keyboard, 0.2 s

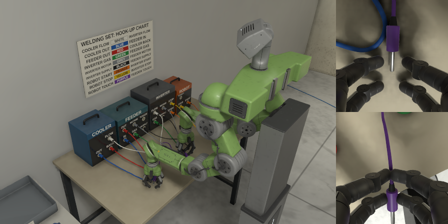R 105 1101 1319, 0 100 0, 94 0 34, 0, tips 18 -7 144, 18 5 142, -18 12 145, -18 -13 145. L -73 1209 1180, 1 100 4, 99 -1 -13, 22, tips 19 19 146, 18 -18 146, -18 -18 146, -18 18 146. Base. Camera 1227, 0 53 85, 100 -1 0

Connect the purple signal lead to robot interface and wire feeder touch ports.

L> f4 z5
